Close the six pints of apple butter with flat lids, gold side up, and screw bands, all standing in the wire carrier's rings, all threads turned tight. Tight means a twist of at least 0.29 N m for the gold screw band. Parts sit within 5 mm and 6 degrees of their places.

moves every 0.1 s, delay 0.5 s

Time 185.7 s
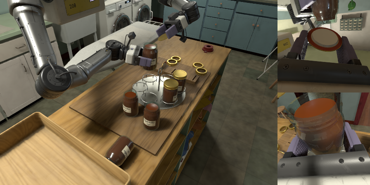C539 R511606447598515485484500401071e421596386 L521581458423532444551477417062e540566563

L485507489500499512500e485530490
L490506493500500507500e488523493
L495504496e492513496
L498502498500500500500
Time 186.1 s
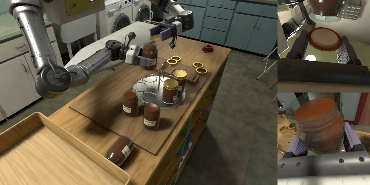C539 R511606447598515485484500401071e421596386 L512581450420510441558493419062e537576558

hold
hold
hold
L501501500
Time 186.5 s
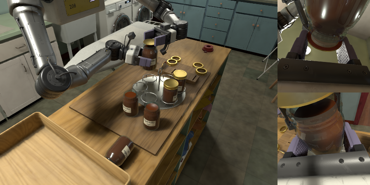C539 R511606447598515485484500401071e421597386 L507583447419500441559500419062e532585555

L501503500500500501500
L501505500
L501506500
L501505500
L501504500499500500511
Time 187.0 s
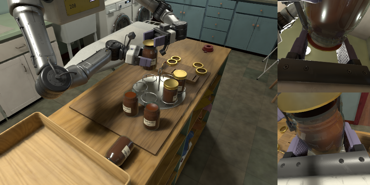C539 R511606447598515485484500401071e421597386 L507583447419500441559500419062e532585555

hold
hold
hold
hold
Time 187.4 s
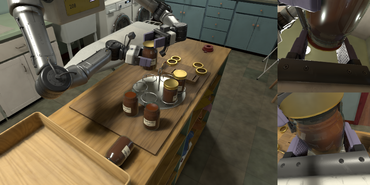C539 R511606447598515485484500401071e421597386 L507585447419500441559501419062e531586555

hold
L502498501501500500500
L505496503501500499500
L513494509503500496500
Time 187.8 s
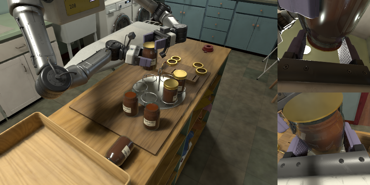C539 R511606447598515485484500401071e421597386 L507586447419499441559500419073e531587555

L521494516506500493500
L527500525509500489500
L528510532511500486500
L525521537513500484500
L521528538513500484509
